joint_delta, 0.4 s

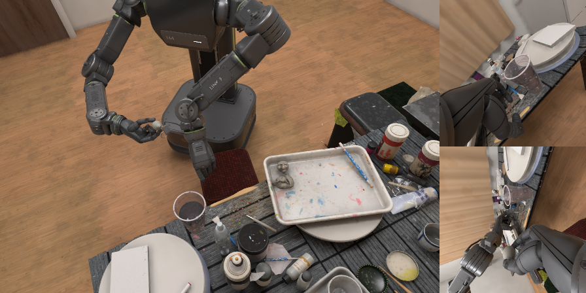R joints 56 19 -58 72 137 -54 65, 540 85 216, -39 79 47, 39 61 -69, 11, tips 13 27 104, 12 63 106, 5 37 54, -9 36 47, -19 35 43. L joints -65 146 43 96 65 -61 108, 606 252 116, 4 2 -100, -80 -60 -4, 13, tips 14 -21 91, 14 -58 92, 5 -37 63, -8 -34 55, -18 -33 50. Torso joints 363. Camera 1023 529 859, -56 -27 -78, -35 93 -8

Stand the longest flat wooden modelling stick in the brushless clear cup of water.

R500501500499501499499489t501508498i501491499m500500501r500500500l500500500 L537492510507535482465499t500500500i499500500m500500500r500500499l500500500 T469
